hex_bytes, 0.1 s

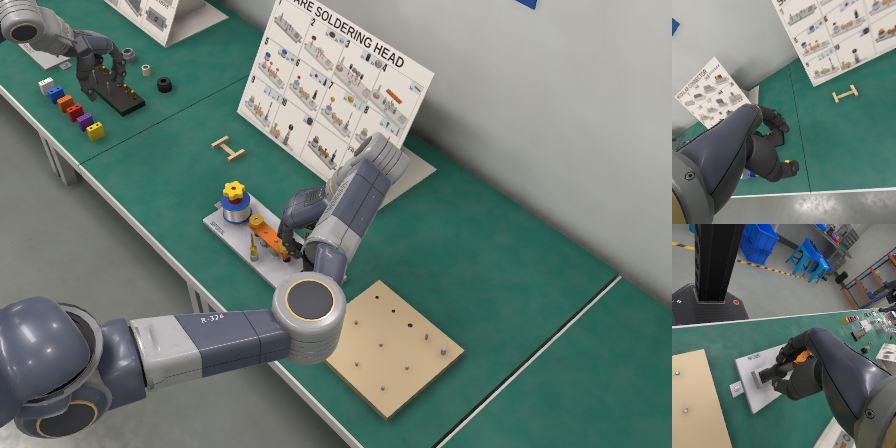R -52 1001 840, 0 100 0, -99 0 13, 22, tips 15 28 124, 24 64 126, 7 64 125, -10 40 66, -21 39 59. L -443 904 1166, 0 100 -1, -53 -1 -85, 48, tips 15 -15 124, 24 -78 125, 6 -78 125, -10 -40 66, -21 -39 60. Base. Camera 1097, 0 74 67, 100 0 0

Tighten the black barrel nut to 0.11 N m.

7FA7FC8087FE8037E3CAD80080080080182A80280081F8028008008008008008008008008008008008007DB800800800800800800800800800800800800800800800800800800
